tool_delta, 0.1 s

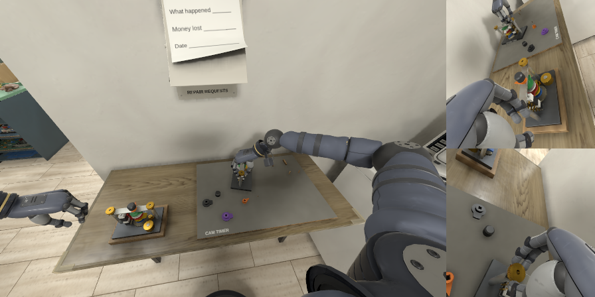R 86 526 449, 1 100 0, -98 1 20, 20, tips 14 29 124, 24 65 125, 6 64 125, -10 41 57, -22 41 52. L -460 466 205, 6 100 3, -85 7 -53, 18, tips 15 -30 124, 24 -63 126, 6 -63 125, -10 -40 66, -21 -39 60. Base. Camera 1510, 0 65 76, 100 0 0

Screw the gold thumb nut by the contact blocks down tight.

R502500501500500534486t504512497i499494498m500495498r500501499l500501499 L500500500500500500501t500500500i500500500m500499500r500500500l500500500 B500500500
